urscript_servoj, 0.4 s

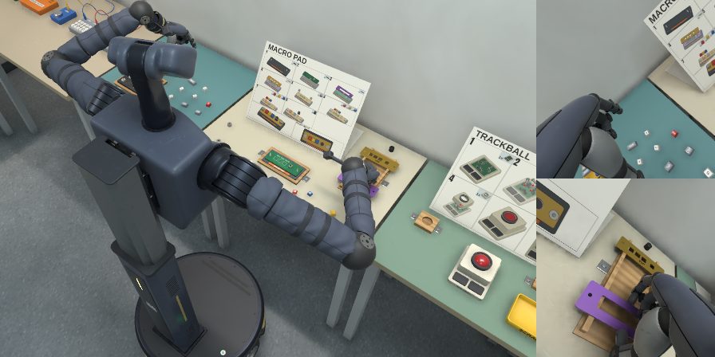R joints 25 64 -43 106 37 -54 46, 520 -354 15, 0 0 -100, 100 -4 0, 24, tips 16 20 107, 17 74 108, 6 43 70, -10 40 62, -21 40 56. L joints 32 80 -15 117 77 -74 21, 481 381 263, 0 0 -100, -98 17 0, 72, tips 15 12 123, 15 -105 124, 6 -44 75, -10 -40 66, -22 -39 60. Torso joints 698. Base. Camera -413 -671 1236, 50 37 -78, 59 -80 -1
servoj([0.4316, 1.1184, -0.7587, 1.8515, 0.6490, -0.9340, 0.7965]) # right
rq_move(192) # right
set_thumb([0.016, 0.020, 0.107]) # right
set_index([0.017, 0.074, 0.108]) # right
set_middle([0.006, 0.043, 0.070]) # right
set_ring([-0.010, 0.040, 0.062]) # right
set_little([-0.021, 0.040, 0.056]) # right
servoj([0.5528, 1.3967, -0.2581, 2.0479, 1.3442, -1.2978, 0.3662]) # left
rq_move(64) # left
set_thumb([0.015, 0.012, 0.123]) # left
set_index([0.015, -0.105, 0.124]) # left
set_middle([0.006, -0.044, 0.075]) # left
set_ring([-0.010, -0.040, 0.066]) # left
set_little([-0.022, -0.039, 0.060]) # left
set_torso([0.698])
set_base([0.000, 0.000, 0.0000])

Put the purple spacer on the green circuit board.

servoj([0.4610, 1.1450, -0.7535, 1.8843, 0.6865, -0.9657, 0.7931]) # right
rq_move(231) # right
set_thumb([0.017, 0.029, 0.104]) # right
set_index([0.018, 0.064, 0.105]) # right
set_middle([0.006, 0.043, 0.066]) # right
set_ring([-0.010, 0.041, 0.058]) # right
set_little([-0.021, 0.040, 0.053]) # right
servoj([0.5558, 1.3946, -0.2585, 2.0472, 1.3442, -1.3011, 0.3658]) # left
set_index([0.015, -0.106, 0.124]) # left
set_middle([0.006, -0.044, 0.074]) # left
set_ring([-0.010, -0.040, 0.067]) # left
set_little([-0.021, -0.039, 0.060]) # left
set_base([0.000, 0.000, 0.0001])
